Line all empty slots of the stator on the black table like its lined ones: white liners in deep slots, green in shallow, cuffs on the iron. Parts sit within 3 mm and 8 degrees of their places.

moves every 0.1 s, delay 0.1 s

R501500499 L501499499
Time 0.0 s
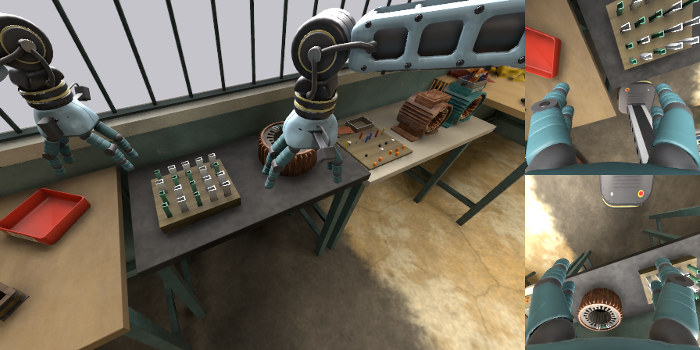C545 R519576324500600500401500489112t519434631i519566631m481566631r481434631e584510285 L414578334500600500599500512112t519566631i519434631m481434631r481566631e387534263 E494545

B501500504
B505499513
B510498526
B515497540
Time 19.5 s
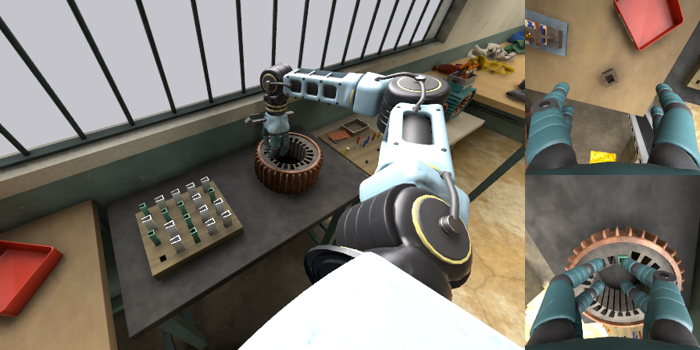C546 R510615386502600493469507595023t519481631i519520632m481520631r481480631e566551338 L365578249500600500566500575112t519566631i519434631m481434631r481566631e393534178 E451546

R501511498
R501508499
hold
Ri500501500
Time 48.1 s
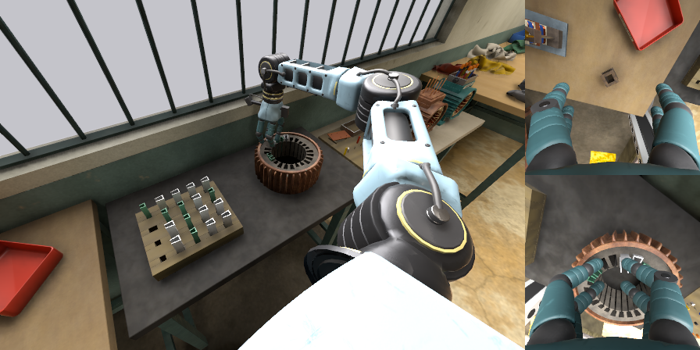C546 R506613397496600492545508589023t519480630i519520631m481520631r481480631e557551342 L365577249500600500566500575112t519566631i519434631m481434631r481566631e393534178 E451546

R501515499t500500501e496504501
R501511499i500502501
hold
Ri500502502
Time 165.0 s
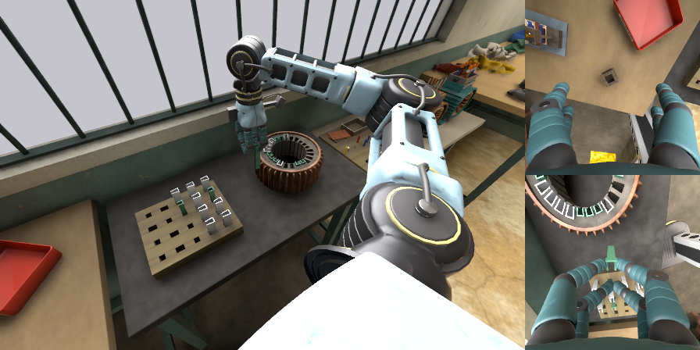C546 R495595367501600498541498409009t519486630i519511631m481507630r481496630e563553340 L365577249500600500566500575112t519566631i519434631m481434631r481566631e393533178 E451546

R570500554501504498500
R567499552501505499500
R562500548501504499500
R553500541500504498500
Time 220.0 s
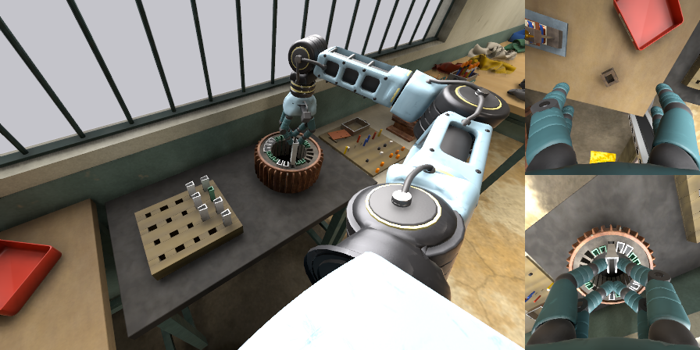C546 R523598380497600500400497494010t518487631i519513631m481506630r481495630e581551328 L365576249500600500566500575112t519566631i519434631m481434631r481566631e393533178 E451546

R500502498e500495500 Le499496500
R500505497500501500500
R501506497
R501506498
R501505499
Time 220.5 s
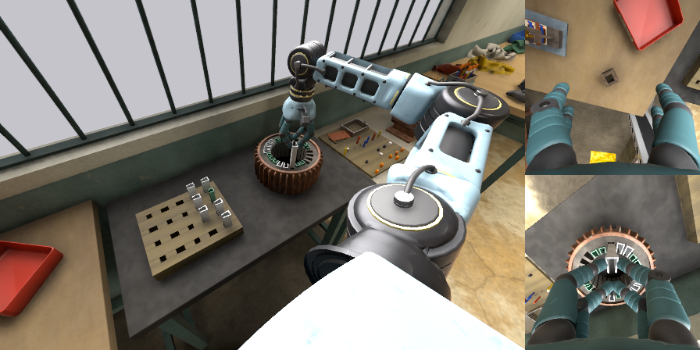C546 R523601380497600500400497495010t518487631i519513631m481506630r481495630e581552328 L365578249500600500566500575112t519566631i519434631m481434631r481566631e393533178 E451546

R500505499
R500505499
R500505499
hold
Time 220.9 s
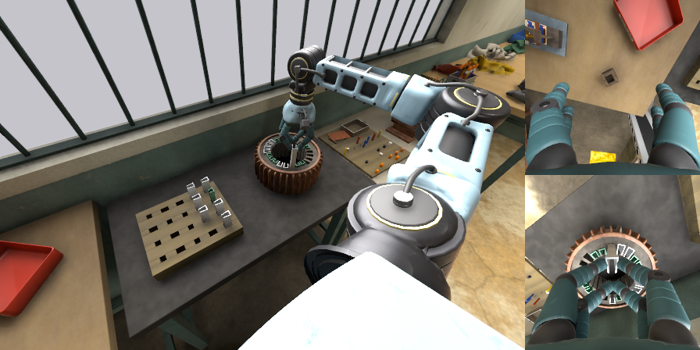C546 R523603380497600500400497495010t518487631i519513631m481506630r481495630e581552328 L365578249500600500566500575112t519566631i519434631m481434631r481566631e393534178 E451546

hold
hold
hold
R500504499i500485494
R500509499
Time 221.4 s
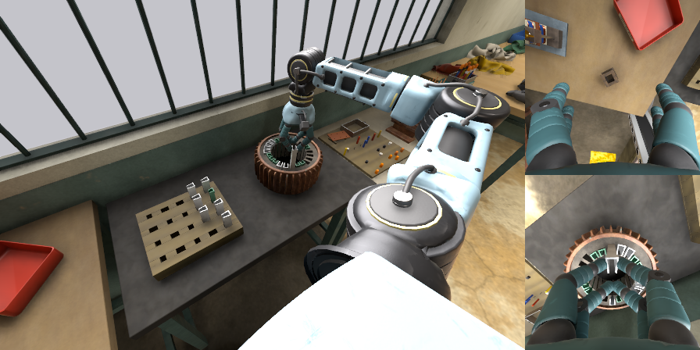C546 R523604380497600500400497495010t518487630i519513631m481506630r481495630e581552328 L365578249500600500566500575112t519566631i519434631m481434631r481566631e393534178 E451546

R500517499
R501525499
R501531499
R501532499
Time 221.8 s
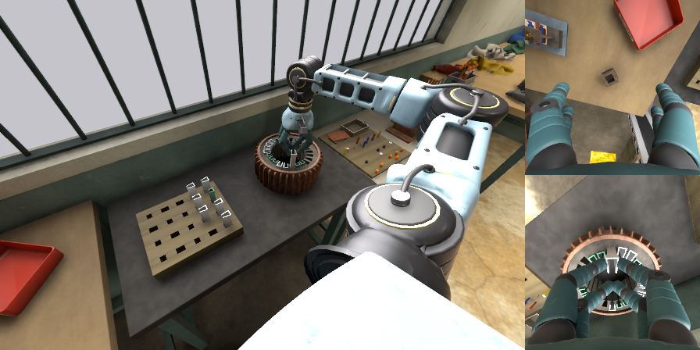C546 R523609380497600500400497495009t518487630i519513631m481506630r481495630e581552328 L365578249500600500566500575112t519566631i519434631m481434631r481566631e393534179 E451546

R501527499
R501520500
hold
hold
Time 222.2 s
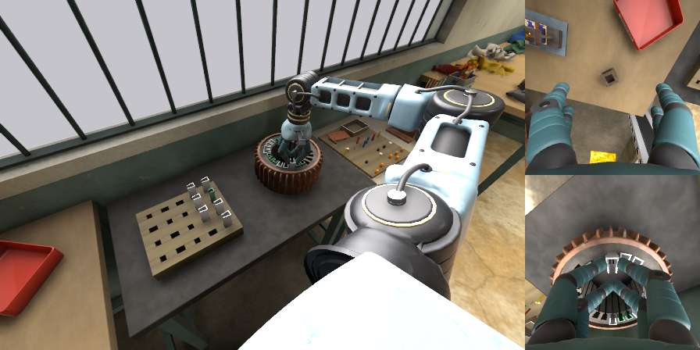C546 R523617380497600499400497495009t518487630i519513631m481506630r481495630e581552328 L365578249500600500566500575112t519566631i519434631m481434631r481566631e393534178 E451546

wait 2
R500501499t500507497i500489496m500490495r500510495
Rt500503499i500496499m500496499r500503499
Rt500499500i500501500m500501500r500499500
Rt500497500i500503500m500503500r500497500
Rt500495500i500505500m500505500r500495500
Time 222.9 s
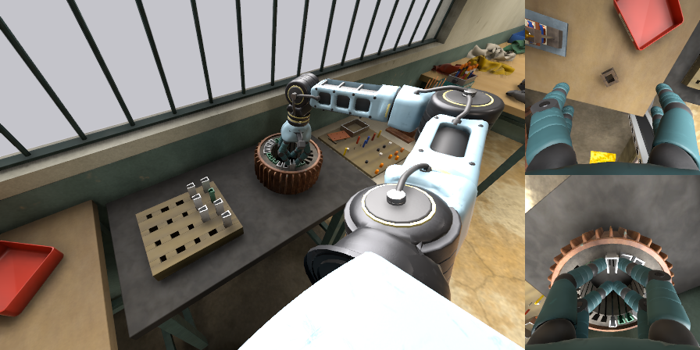C546 R523618380497600500400497495012t518486630i519514631m481507631r481494631e581552328 L365578249500600500566500575112t519566631i519434631m481434631r481566631e393534178 E451546

R501500499t500492500i500507499m500511500r500488500
Rt500495500i500504499
Rt500499500i500502500
R500497499r500496500
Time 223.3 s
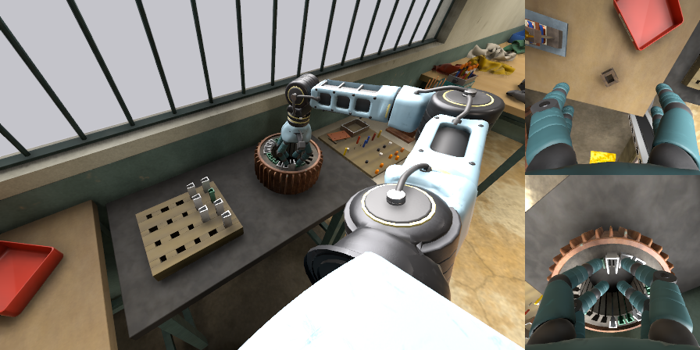C546 R523618380497600500400497495025t518479630i519520631m481516631r481485631e581552328 L365578249500600500566500575112t519566631i519434631m481434631r481566631e393533178 E451546

R500489499500500499500
R501481498m500501500
R506481496500500496500t500501501r500499500
R511487494500500493500
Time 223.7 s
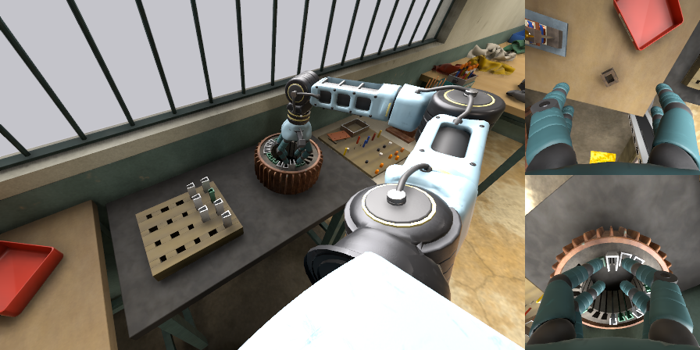C546 R523616380498600500400498495024t518480630i519520631m481519631r481481631e581552328 L365578249500600500566500575112t519566631i519434631m481434631r481566631e393533178 E451546

R513494493501500491500
R512500494501500492500
R508508496500500494500
R504514497
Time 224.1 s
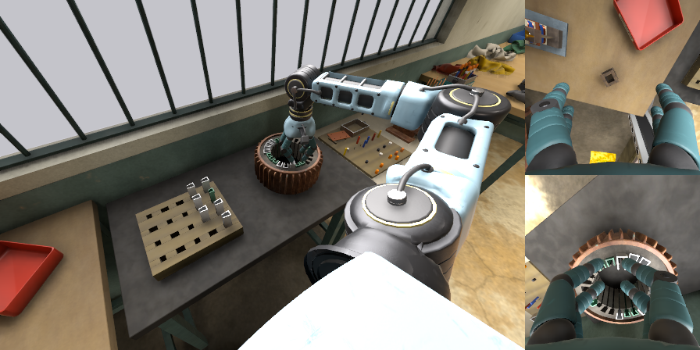C546 R527613378507600501400507495023t518481631i519520631m481520631r481480631e581552327 L365578249500600500566500575112t519566631i519434631m481434631r481566631e393533178 E451546

R501517498
R501517498
R501513499
hold
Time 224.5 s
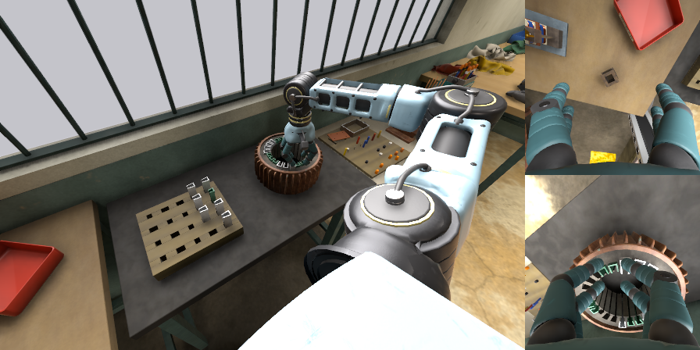C546 R528617378509600500401509495022t518481631i519519630m481520631r481480631e581552328 L365578249500600500566500575112t519566631i519434631m481434631r481566631e393534179 E451546

hold
hold
R501491499501499500500i500502501
R499481498500497500500
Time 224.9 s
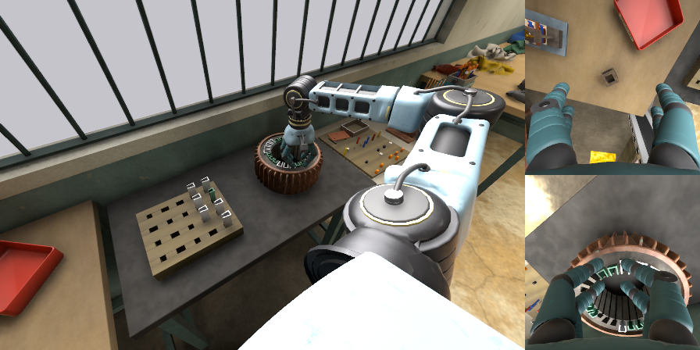C546 R528618378509600500401509495022t518481631i519519630m481520631r481480631e581552328 L365578249500600500566500575112t519566631i519434631m481434631r481566631e393534178 E451546

R492476495500490500500i500501501
R482479490499481501500
R467487483498468501500i500499500
R454494476496458502500
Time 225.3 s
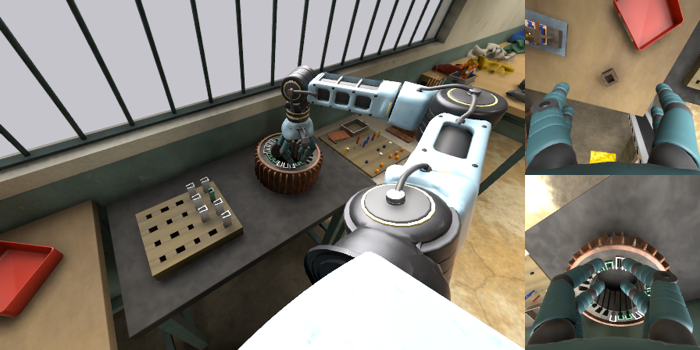C546 R525612376508600501402508481023t518481631i519520632m481520631r481480631e581552328 L365578249500600500566500575112t519566631i519434631m481434631r481566631e393533178 E451546

R440498468496451502500
R431499461496447502500
R426499456497446502500
R425499454497446502500
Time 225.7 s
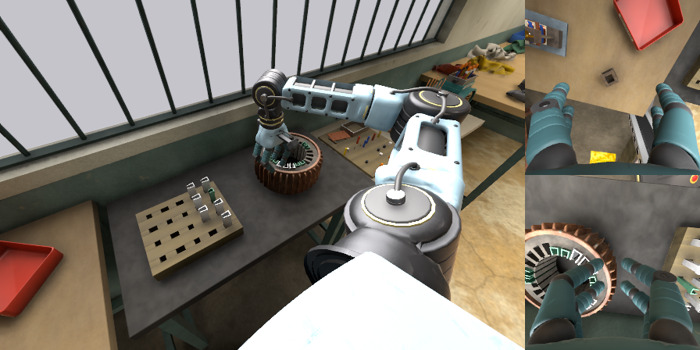C546 R505611365506600500427505432023t518481631i519520631m481520631r481480631e573555334 L365578249500600500566500575112t519566631i519434631m481434631r481566631e393533178 E451546

R425500453497446503500
R426499452497446503500e439516520
R429499453498446503500
R432499454498446503500
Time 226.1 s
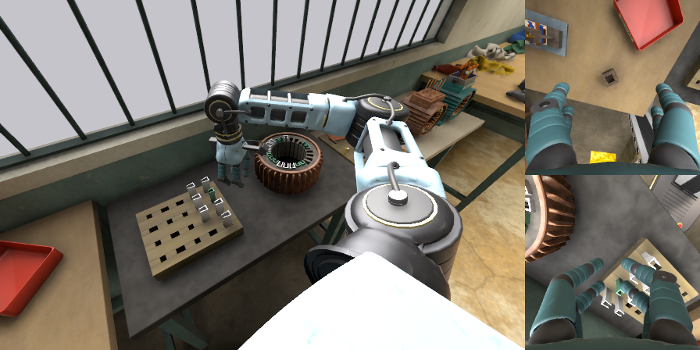C546 R479611350504600500482501402023t518481631i519520631m481520631r481480631e556562342 L365578249500600500566500575112t519566631i519434631m481434631r481566631e393533178 E451546

R441500458499449503500
R452502465499454503500
R466510474499465502500
R478519483499475502500
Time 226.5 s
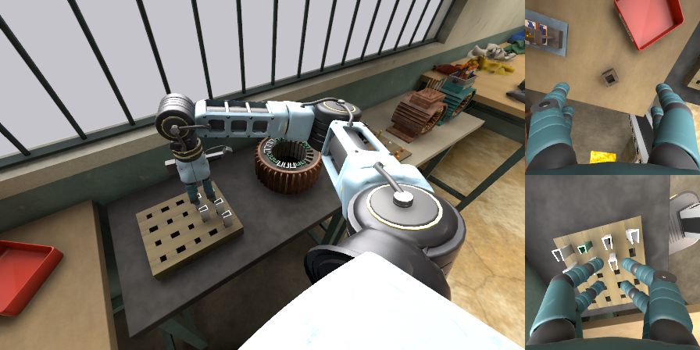C546 R460611337502600500539500408023t518481631i519520631m481520631r481480631e537565345 L365578249500600500566500575112t519566631i519434631m481434631r481566631e394533178 E451546

R489529491
R496534496500494501500
R500531498
R501523499
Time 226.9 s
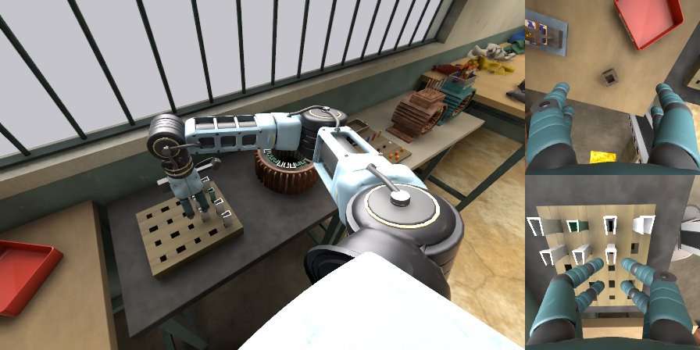C546 R456621333501600500554499416023t518481631i519520631m481520631r481480631e531569344 L365578249500600500566500575112t519566631i519434631m481434631r481566631e393533178 E451546

R501513500
R502506500
hold
hold
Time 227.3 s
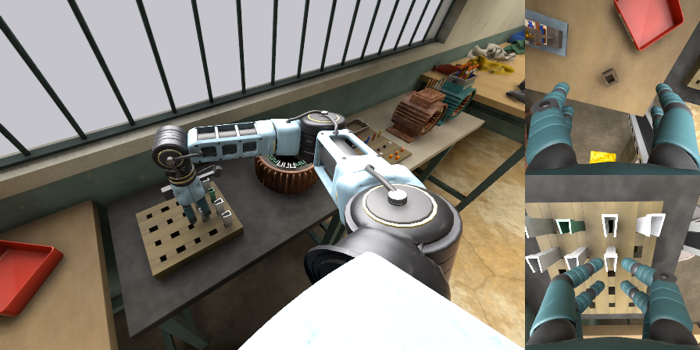C546 R456625333501600500554500416023t518481631i519520631m481520631r481480631e531571343 L365578249500600500566500575112t519566631i519434631m481434631r481566631e393533178 E451546

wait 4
R501499500
hold
hold
Rt500506500i500494500m500495500r500505500
hold
Rt500506500i500494500m500495500
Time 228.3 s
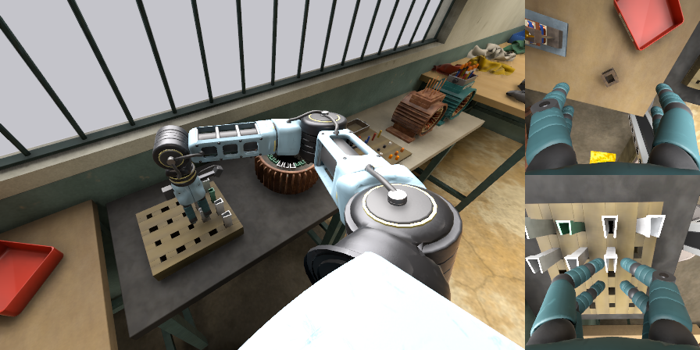C546 R456625334500600500554500416017t518484631i519517631m481518631r481482631e532571343 L365578249500600500566500575112t519566631i519434631m481434631r481566631e393533178 E451546

Rt500506500i500494500m500495500r500505500
Rt500501499i500499499m500495500r500505500
R501500500t500500499m500495500r500505500
Ri500499499m500495500r500505500
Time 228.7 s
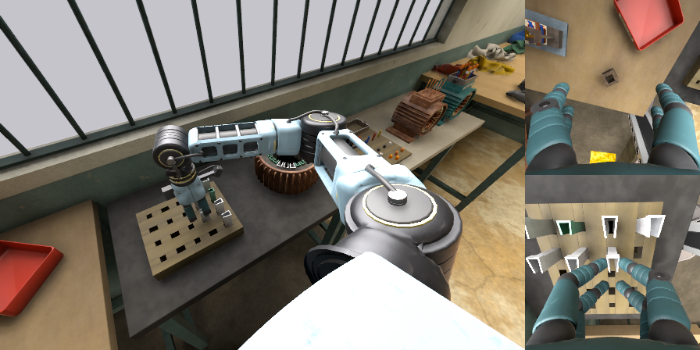C546 R456625334501600500554500416013t518487632i519515632m481512631r481488631e532571343 L365578249500600500566500575112t519566631i519434631m481434631r481566631e393533178 E451546

Rm500495500r500505500
Rm500495500r500505500
Rm500498500r500503500
Rt500504499i500493498m500495498r500505498
Rt500508497i500488495m500490495r500510495
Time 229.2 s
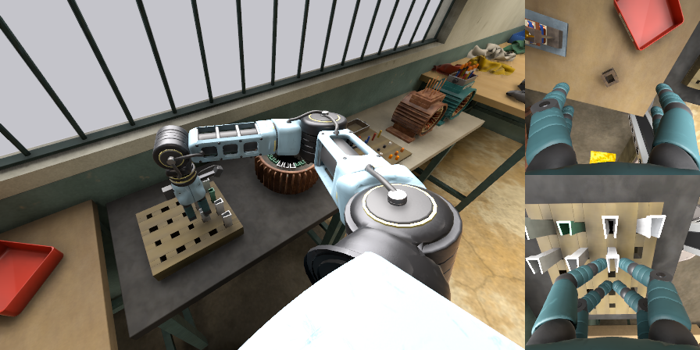C546 R456626334501600500554500416013t518486631i519515631m481507631r481493631e532571343 L365578249500600500566500575112t519566631i519434631m481434631r481566631e393533178 E451546

Rt500509497i500487495m500489494r500511494
Ri500487495m500489494
R501494499t500509497i500487495r500511495
R501485499m500488494r500511494
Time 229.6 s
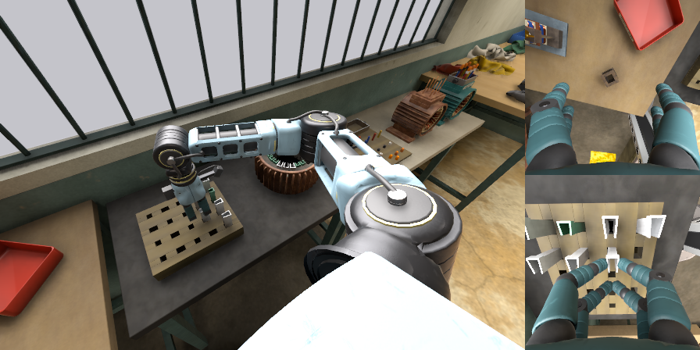C546 R456626334500600500554500416010t518487631i519514631m481506630r481494630e532571343 L365578249500600500566500575112t519566631i519434631m481434631r481566631e393533178 E451546

R500468500i500486494r500512494
R501450500t500509496
R501438500500502500500i500485494
R503434501500505500500m500487494
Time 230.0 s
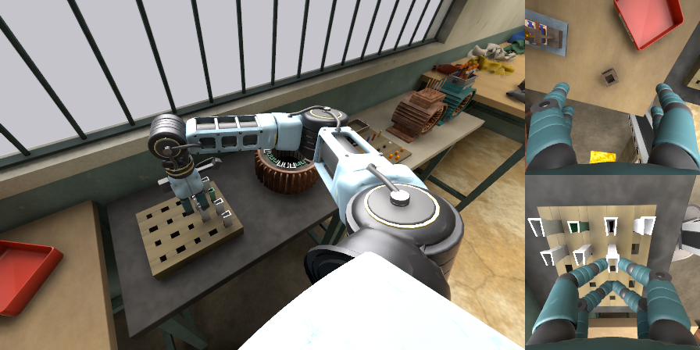C546 R456617334500600500554500416010t518488631i519514631m481506630r481494630e531568344 L365578249500600500566500575112t519566631i519434631m481434631r481566631e393533178 E451546

R509444506500511500500
R518462513500517500500
R531480521500522500500
R544492529499526500500
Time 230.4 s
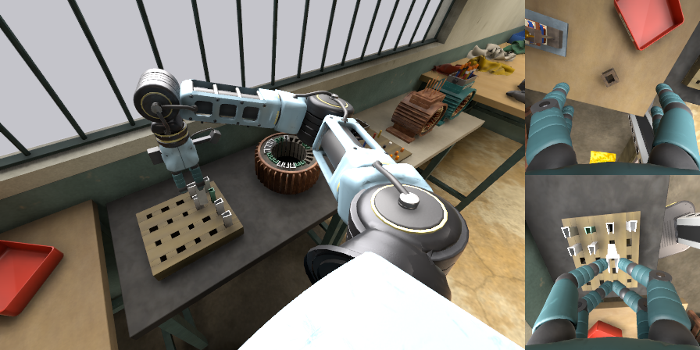C546 R458598336500600500545500410010t518488631i519514631m481505630r481494630e532562345 L365578249500600500566500575112t519566631i519434631m481434631r481566631e394533178 E451546

R556497537499529500500
R565499543499530499500
R571499546500530499500
R574500547500530499500
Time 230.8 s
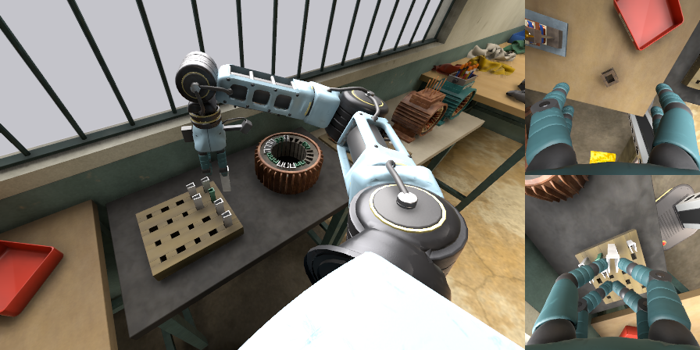C546 R474596347499600499514500401010t518488631i519514631m481505630r481494630e549560344 L365578249500600500566500575112t519566631i519434631m481434631r481566631e393533178 E451546

R576499548500530499500
R576500548499530499500
R576499548499530500500
R575499547500530500500
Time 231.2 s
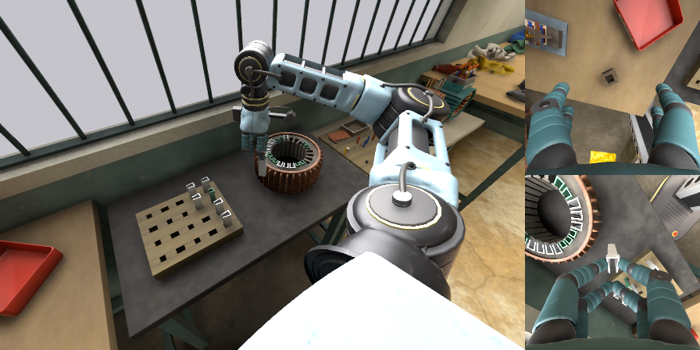C546 R499596363499600499479498402010t518488631i519514631m481505630r481494630e569555336 L365578249500600500566500575112t519566631i519434631m481434631r481566631e393533178 E451546

R571499543500530500500
R563500538500528499500
R551502530500524499500
R537505522500518499500
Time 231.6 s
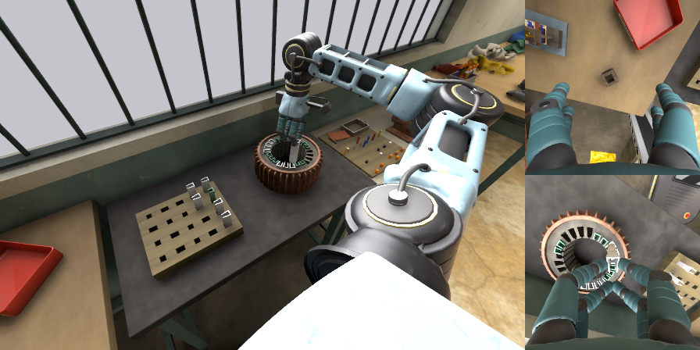C546 R525596380498600498444497417010t518488631i519514631m481505630r481494630e581550328 L365578249500600500566500575112t519566631i519434631m481434631r481566631e393533178 E451546

R524507514500512500500e504502498
R512508507
R505506502
R502504500
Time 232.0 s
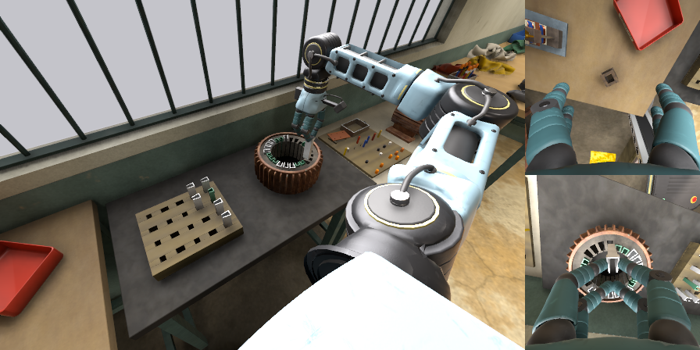C546 R533598385498600497434496425010t518488631i519514631m481505630r481494630e582551327 L365578249500600500566500575112t519566631i519434631m481434631r481566631e393533178 E451546

hold
R500500499
hold
hold
hold
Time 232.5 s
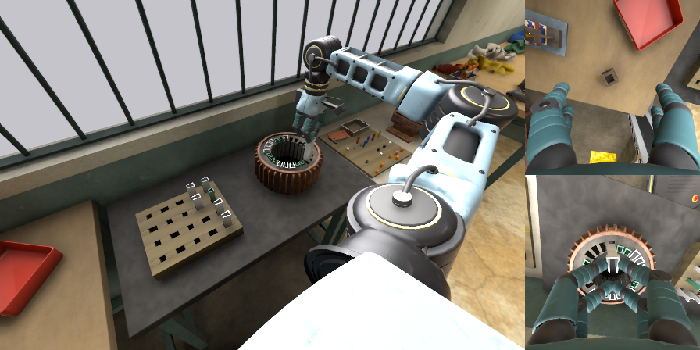C546 R533599385498600498433497425010t518488631i519514631m481505630r481494630e582551327 L365578249500600500566500575112t519566631i519434631m481434631r481566631e393533178 E451546

hold
R500499498
hold
R500499498
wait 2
R501502498500501500500
R501505498499502500500
R501506499
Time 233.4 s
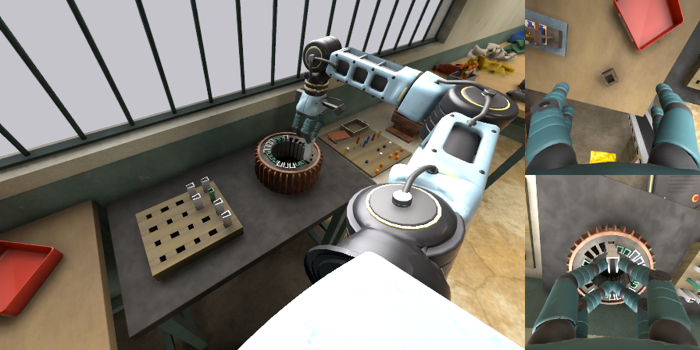C546 R533600385498600498433497426010t518488631i519514631m481505630r481494630e582551327 L365578249500600500566500575112t519566631i519434631m481434631r481566631e393533178 E451546

R500506499
R500505499
R500505499
R501505499
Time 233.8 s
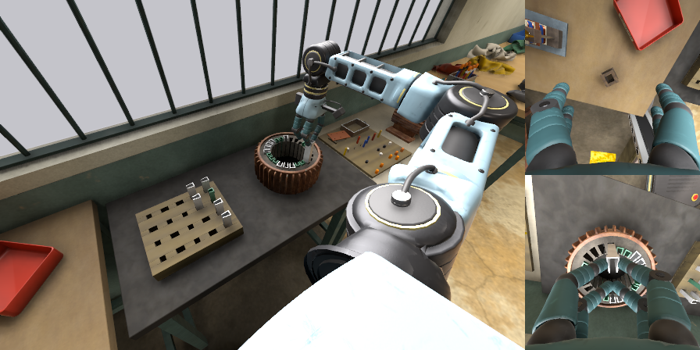C546 R533602385498600497432496427010t518488631i519514631m481505630r481494630e582551327 L365578249500600500566500575112t519566631i519434631m481434631r481566631e393533178 E451546

R501505499
hold
hold
hold
